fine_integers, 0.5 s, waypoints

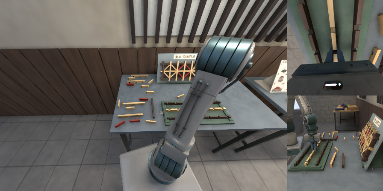R 291 -353 38, 0 0 -100, 97 -26 1, 11. Base. Camera 0 127 622, 66 -19 -73, -28 -96 0
29086,-35279,3776,24878,19089,18,1145,0,0,0

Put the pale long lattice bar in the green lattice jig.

29129,-35318,3416,24888,19135,14,44,0,-1,6
